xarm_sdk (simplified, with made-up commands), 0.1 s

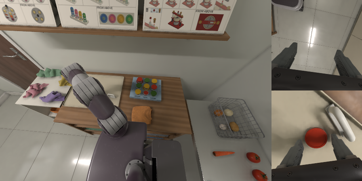R 376 -471 30, 0 0 -100, 71 70 0, 70. L 323 432 191, 0 0 -100, 0 100 0, 94. Base. Head -86 57. Camera -52 -71 839, 4 -54 -84, -100 -7 0
right.set_servo_cartesian([375.9, -470.6, 29.6, -179.9, 0.1, 134.4])
right.set_gripper_position(637)
left.set_servo_cartesian([323.2, 431.6, 191.2, -180.0, -0.1, 180.0])
left.set_gripper_position(850)
base.move(0.0, 0.0, 0.0)
head.move(-85.9, 57.3)

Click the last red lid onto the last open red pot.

right.set_servo_cartesian([375.6, -470.1, 19.5, -180.2, 0.4, 134.4])
right.set_gripper_position(402)
left.set_servo_cartesian([322.8, 431.8, 191.2, -180.0, -0.1, 180.0])
head.move(-85.8, 57.3)
